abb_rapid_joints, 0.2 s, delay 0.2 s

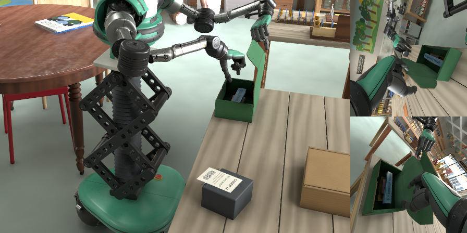R joints 80 65 -84 127 69 -37 -2, 447 -77 977, 29 11 -95, 40 89 22, 24, tips 15 20 124, 15 74 125, 6 43 74, -10 40 66, -21 39 59. L joints 48 36 -21 89 98 -90 -92, 525 147 1025, 37 -39 -84, 45 87 -21, 35, tips 15 -12 124, 15 -81 125, 6 -43 74, -10 -40 66, -21 -39 60. Torso joints 278. Base. Camera 669 -1776 1710, -23 85 -48, 96 27 3
T_ROB_R: MoveAbsJ [79.7,64.9,-83.7,126.7,69.3,-37.2,-1.6], vmax, fine, tool0;
T_ROB_R: g_MoveTo 24.0;
T_ROB_R: Set_thumb [14.9,19.7,123.9];
T_ROB_R: Set_index [15.2,74.0,125.2];
T_ROB_R: Set_middle [6.5,43.2,73.8];
T_ROB_R: Set_ring [-9.7,40.1,65.6];
T_ROB_R: Set_little [-21.1,38.9,59.5];
T_ROB_L: MoveAbsJ [48.2,35.6,-21.0,88.9,98.3,-90.4,-92.1], vmax, fine, tool0;
T_ROB_L: g_MoveTo 34.9;
T_ROB_L: Set_thumb [15.1,-12.5,124.5];
T_ROB_L: Set_index [14.9,-81.3,125.2];
T_ROB_L: Set_middle [6.0,-43.5,74.4];
T_ROB_L: Set_ring [-9.8,-40.1,66.4];
T_ROB_L: Set_little [-21.2,-39.1,59.7];
Set_torso [277.8];
Set_base [0.0,0.0,0.0];

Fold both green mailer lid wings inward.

T_ROB_R: MoveAbsJ [80.0,71.4,-79.6,121.2,104.4,-37.7,-48.4], vmax, fine, tool0;
T_ROB_R: g_MoveTo 32.6;
T_ROB_R: Set_thumb [14.8,13.1,123.9];
T_ROB_R: Set_index [14.7,80.8,125.2];
T_ROB_R: Set_middle [6.4,43.2,73.9];
T_ROB_R: Set_ring [-9.8,40.0,65.3];
T_ROB_R: Set_little [-21.0,39.6,58.6];
T_ROB_L: MoveAbsJ [48.2,35.6,-20.9,88.7,98.4,-90.4,-92.2], vmax, fine, tool0;
T_ROB_L: g_MoveTo 35.1;
T_ROB_L: Set_thumb [15.0,-12.3,124.4];
T_ROB_L: Set_index [15.0,-80.9,125.2];
T_ROB_L: Set_middle [6.0,-43.5,74.5];
T_ROB_L: Set_ring [-9.9,-40.8,65.9];
T_ROB_L: Set_little [-20.7,-39.1,59.2];
Set_base [0.0,0.1,0.0];
